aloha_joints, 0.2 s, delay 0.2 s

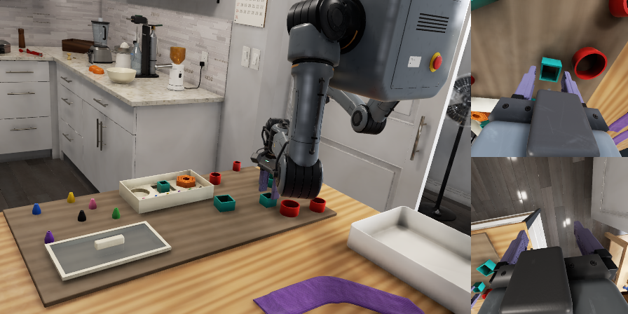R joints 22 3 20 89 -22 -99 1, 568 -378 184, 20 -5 -98, 0 -100 5, 94. L joints -16 12 -35 115 2 -96 -60, 264 85 59, 0 0 -100, -100 7 0, 53. Torso joints 622. Base. Camera -602 975 608, 72 -61 -34, -61 -78 11
[-0.281, 0.204, -0.607, 2.011, 0.037, -1.668, -1.040, 0.57, 0.384, 0.049, 0.346, 1.547, -0.381, -1.730, 0.022, 1.00, 0.622, 0.000, 0.000, 0.000]

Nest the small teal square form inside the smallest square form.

[-0.285, 0.198, -0.601, 1.964, 0.034, -1.622, -1.044, 0.57, 0.384, 0.049, 0.346, 1.547, -0.382, -1.730, 0.022, 1.00, 0.622, 0.000, 0.000, 0.000]
